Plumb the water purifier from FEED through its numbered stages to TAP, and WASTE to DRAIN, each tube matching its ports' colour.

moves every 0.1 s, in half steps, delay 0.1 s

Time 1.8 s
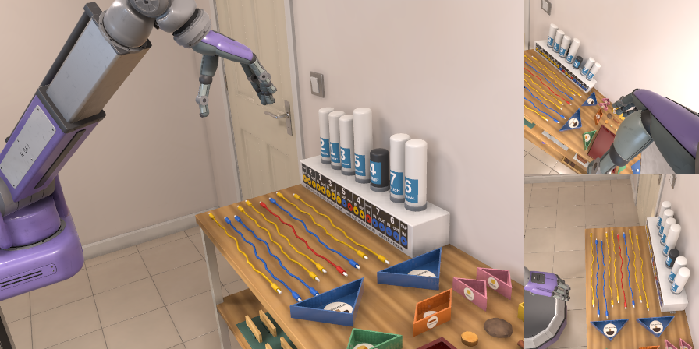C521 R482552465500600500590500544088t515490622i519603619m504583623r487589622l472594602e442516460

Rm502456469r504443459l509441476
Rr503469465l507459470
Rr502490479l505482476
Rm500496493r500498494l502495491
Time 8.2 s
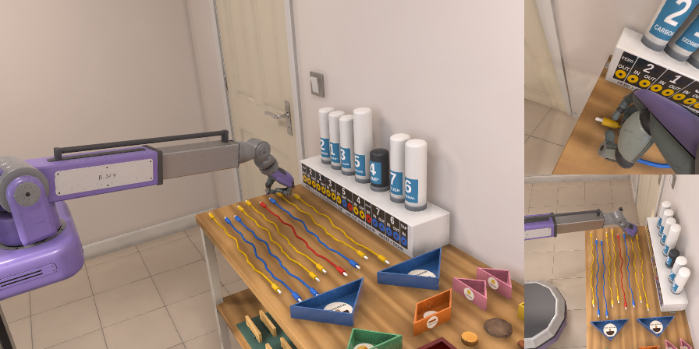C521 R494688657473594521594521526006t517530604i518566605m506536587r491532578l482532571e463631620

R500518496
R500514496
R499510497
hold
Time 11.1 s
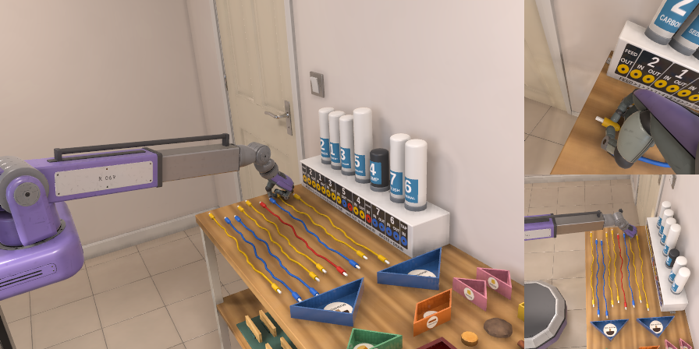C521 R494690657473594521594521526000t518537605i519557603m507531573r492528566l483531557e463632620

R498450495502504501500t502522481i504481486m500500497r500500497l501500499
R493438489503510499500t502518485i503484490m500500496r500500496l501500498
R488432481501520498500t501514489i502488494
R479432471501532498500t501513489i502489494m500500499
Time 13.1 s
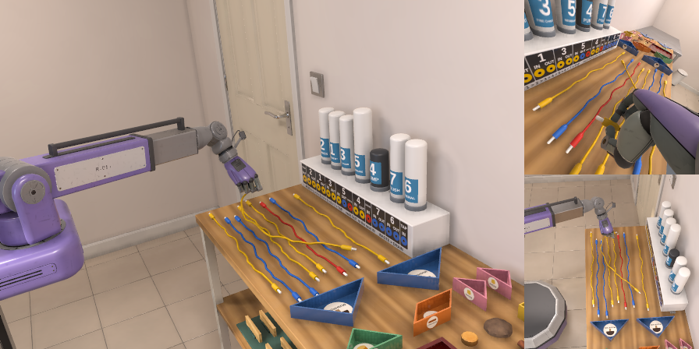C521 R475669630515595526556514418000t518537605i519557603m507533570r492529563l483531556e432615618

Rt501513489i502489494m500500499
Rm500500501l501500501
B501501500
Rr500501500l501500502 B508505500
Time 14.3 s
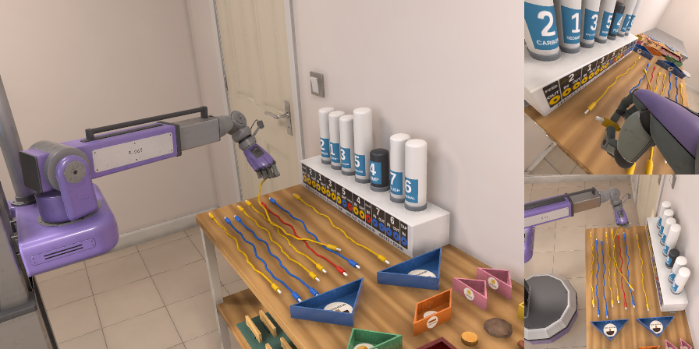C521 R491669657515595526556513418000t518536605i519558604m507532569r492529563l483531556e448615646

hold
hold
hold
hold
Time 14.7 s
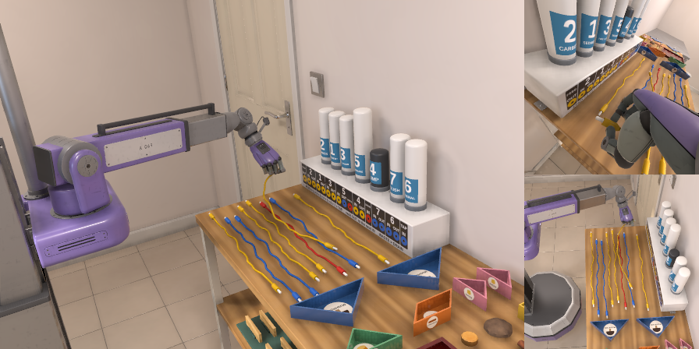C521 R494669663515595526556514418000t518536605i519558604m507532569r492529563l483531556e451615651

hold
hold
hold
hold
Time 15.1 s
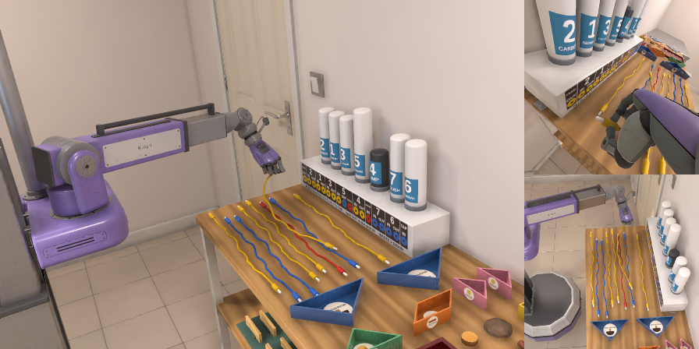C521 R495669663515595526556514418000t518536605i519558604m507532569r492529563l483531556e452615652

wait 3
R496504494500506500500
R493510491500512500500
R493522491500518500500
R498530493500520500500
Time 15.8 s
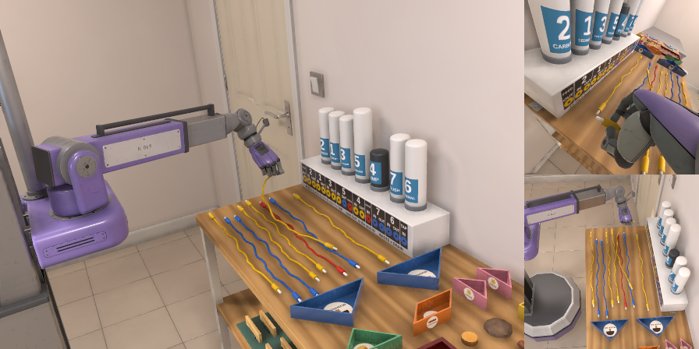C521 R494670662517595525552513416000t518536605i519558604m507532569r492529563l483531556e451616652

R510538497500520500500
R522540504500516500500
R531536509
R534528513
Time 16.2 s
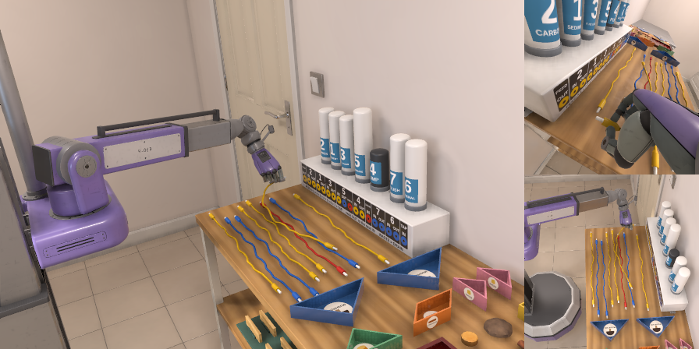C521 R497679663519595523541513410000t518536605i519558604m507532569r492529563l483531556e456624656

R529518509
R519510505
R508504501
hold
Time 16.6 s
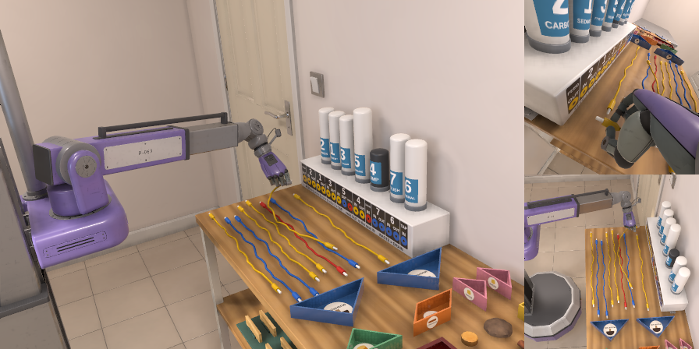C521 R501682665519595523541513410000t518536605i519558604m507532569r492529563l483531556e460626658

hold
hold
R522498504499506504500
R543498510495510507500
R554496516495512509500
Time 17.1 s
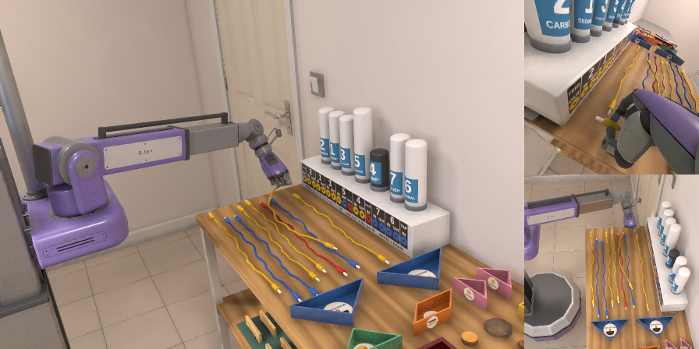C521 R503682665519596522539513409000t518536605i519558604m507532569r492529563l483531556e465626661

R547496518496508509500
R533494515
R521496508499502502500
R510496502
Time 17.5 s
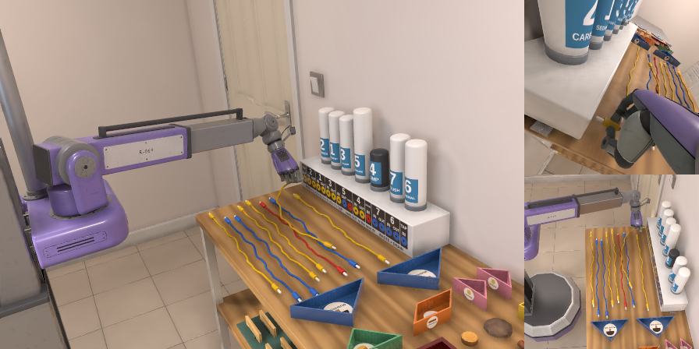C521 R511682668515597519534513407000t518536605i519558604m507532569r492529563l483531556e473626666

R508498501
hold
hold
Rt502516487i503486491m500501501
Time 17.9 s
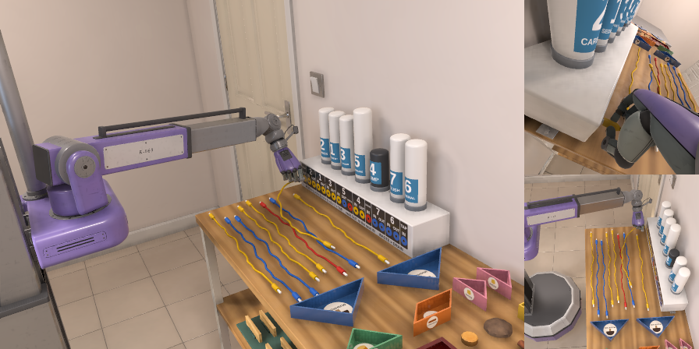C521 R513682669515597518534512407000t517536605i519558604m507532569r492529563l483531556e475626667

Rt502519485i503484489
Rt503521483i504482487
R503498499t504524479i505479484
R508498501t504526476i505477481
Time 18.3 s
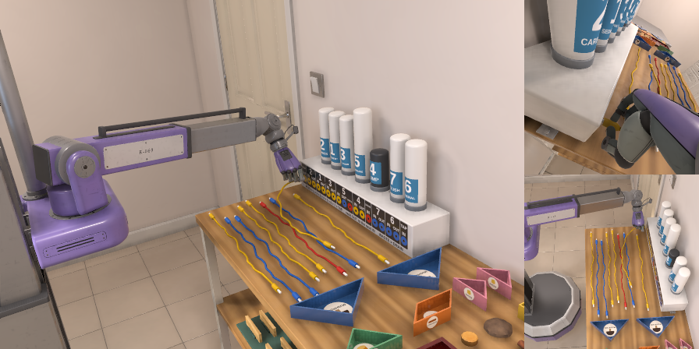C521 R513682669515597518534512407000t517537605i519558603m507533570r492529563l483531556e475626667

R511498504500504500500i505478482
R514498503500508500500
R515498506500514500500
R517498506501516498500
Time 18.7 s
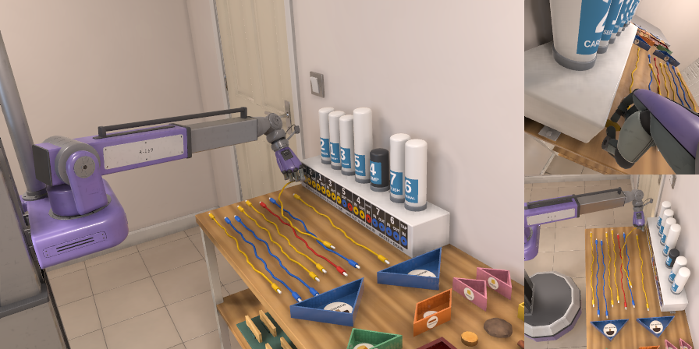C521 R514681670516597518531512406000t516537605i519558603m507533570r492529563l483531556e477626669

R519498507501514498500
R521500508502512501500t507525478i506477479
R521500508502508501500
R519500505
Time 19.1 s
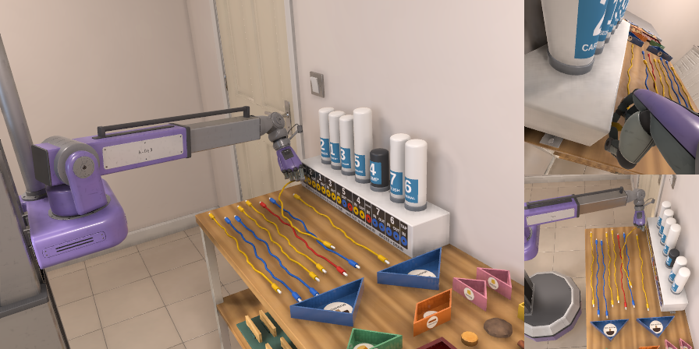C521 R515681670518597517522513403000t512538604i519558603m507533570r492529563l483531556e480626671

R515500506500502500500
R512500507
R507498505499496502500
R501498498499488502500
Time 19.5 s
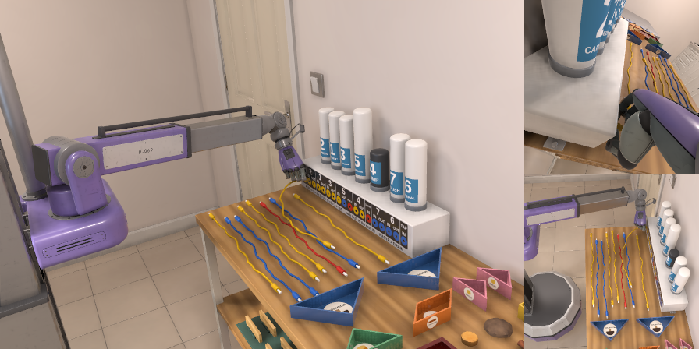C521 R516682671518597517520513403000t512538604i519558603m507533570r492529563l483531556e481626671

R498496495499486502500t505514491i503486491r500500499
R498496495499490502500t499500500i500501500r500500501l499500500
Rr499500500l499500500
R501498498500498500500t499499499i500501500r500500499l501500500
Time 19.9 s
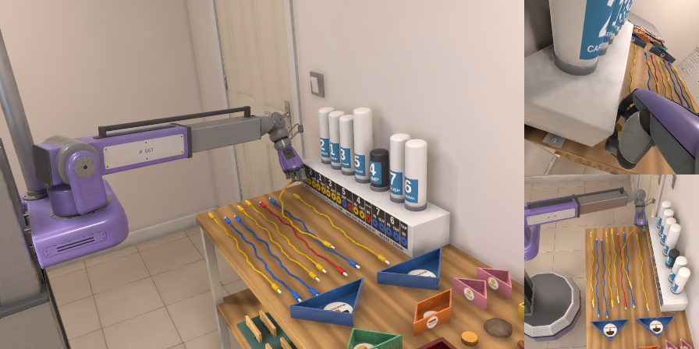C521 R516681670516597517527513405000t512537605i519559604m507533570r492529564l482531556e479626669

Rr500500499l501500500
Rt500499499i500501500
Rt500495500i499504501m500500501r500500501l500500501
Rt503493501i499506501m500501508r500500503l500500506
Rt505495500i499506501m499501511r499501509l500501510
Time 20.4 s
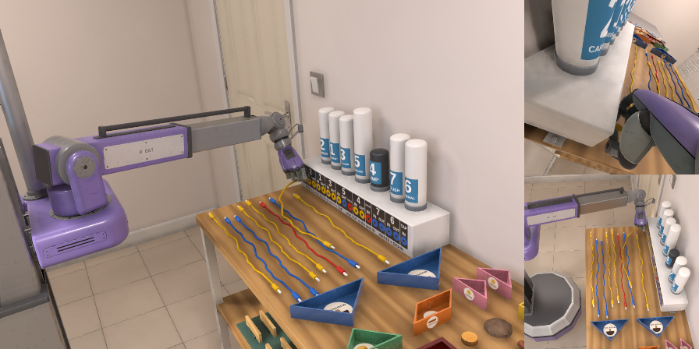C521 R516681670517597517527512405000t511534605i519562604m507533571r492529564l482531556e479626670

Rt505498499i500502500m499502511r499501507l500500506
R489496494501496498500t503501499m500501506l500501508
R473494488502488494500m500501505r500501503l500501504
R457492479504482491500t501501500i500499500m500501503r500501503l500502504
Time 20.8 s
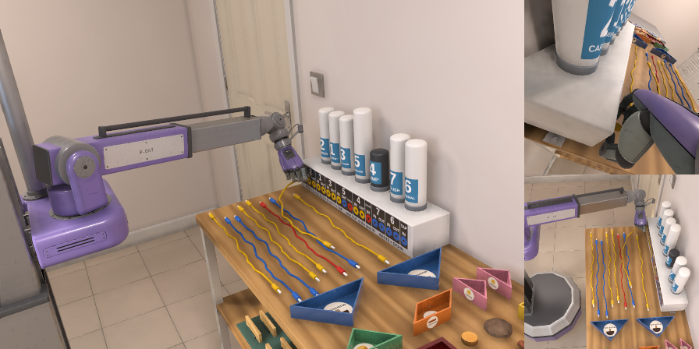C521 R515681670517597518529512405005t517530604i518566605m507534582r491530572l482531565e476626668

R451492477506480489500m500501503r500501503l500501502
R460492483505484493500m500501502r500501503l500501502
R478494490m500501502
R493496495501496498500r500500502
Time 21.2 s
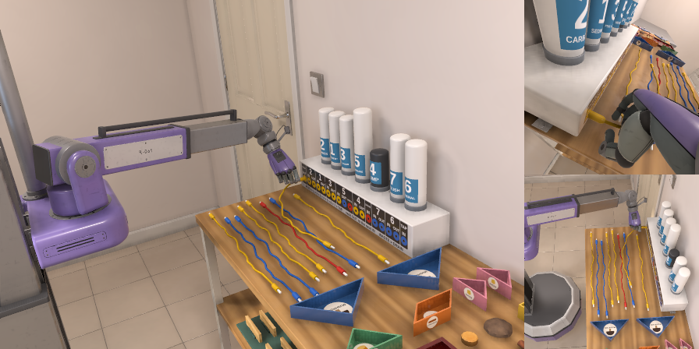C521 R508680667520595522540513409004t517531604i518565605m507535585r492531576l481532568e466626662

Rm500501501l501500502
Rl501500502
R504498500499500502500
R521504506496500511500
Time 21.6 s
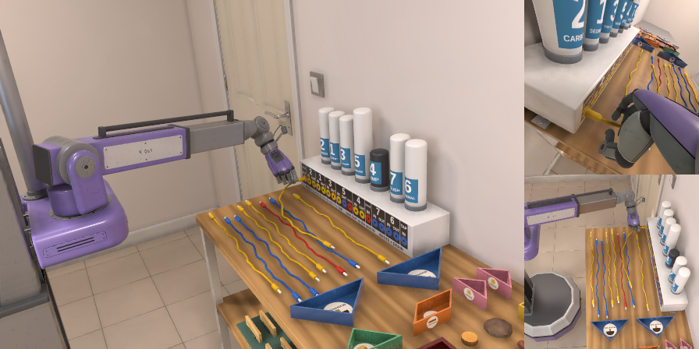C521 R507680667520595523542513410004t517531604i518565605m507536587r492531578l482533570e465625661

R538510512493498519500
R534508513494498517500
hold
hold
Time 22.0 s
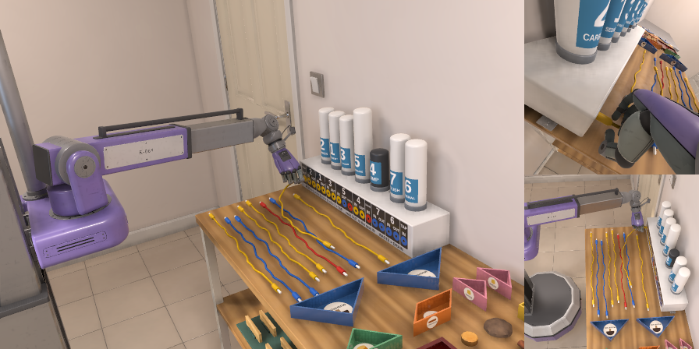C521 R512682669511597519541513410004t517531604i518565605m507536587r492531578l482533570e474626665

Rt500502500i500498500
Rt500505500i500495500
hold
Ri501495499
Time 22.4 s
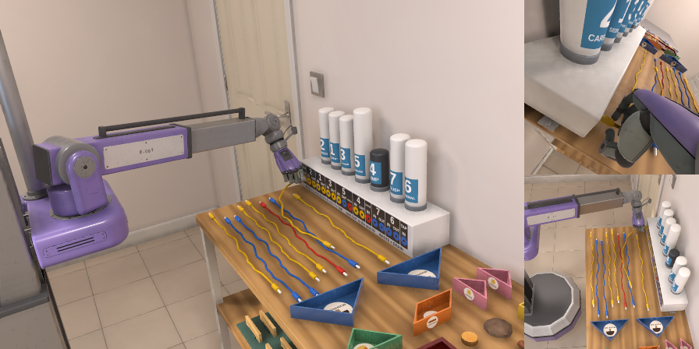C521 R512682669510598519541513410000t517534604i518562605m507536587r492531578l482533570e475626665

Ri500500499
Rt500501500
Rt500502500
Rt500503500
hold
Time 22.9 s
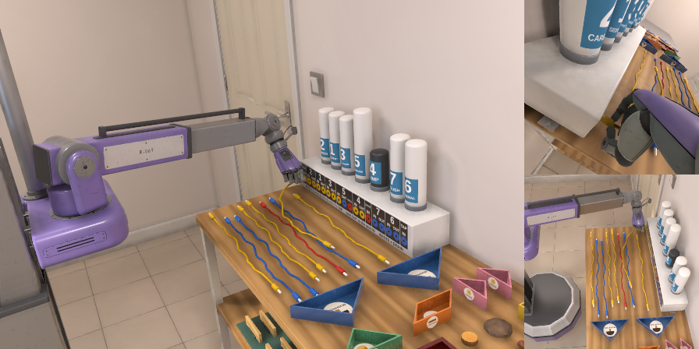C521 R512682669510598519541513410000t517538605i518562604m507536587r492531578l482533570e475626665

hold
Rt501506495i502492496m500499498r500500498l500500499
Rt502511492i503486492m500498496r500499496l501499496
Rm500498496
R504498500500502500500t502513491i502487492m500498496r500499496l502499496
R509498504500504500500t502516489i502485491m500498496r500499496l502500496
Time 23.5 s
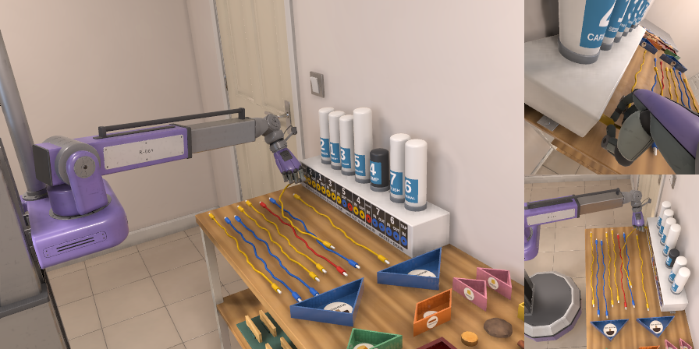C521 R512682669510598519541513410000t518539604i520560603m507534583r492530575l483531566e475626665

R512500507500508500500t502518486i502483488m500498496r500499496l501500496
R514500509500510500500t504521483i504481486m500499496r500499496l501499496
R513502511500512500500t505524480i505479483m500499496r500499496l500499496
R513502511500512500500t506526478i506477481m500499496r500499496l500499496
